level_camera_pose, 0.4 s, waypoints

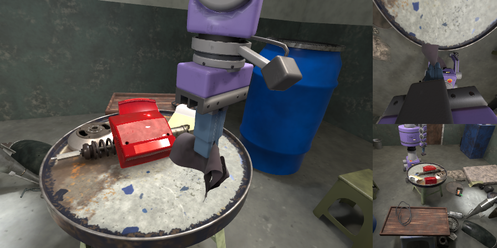R 44 169 262, 0 100 0, 72 0 70, 3. Base. Camera 870, 4 46 89, 100 -8 0
R511542315500600500572500570003 B500500500

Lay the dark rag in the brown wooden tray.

R511542315500600500572499570005 B515459494
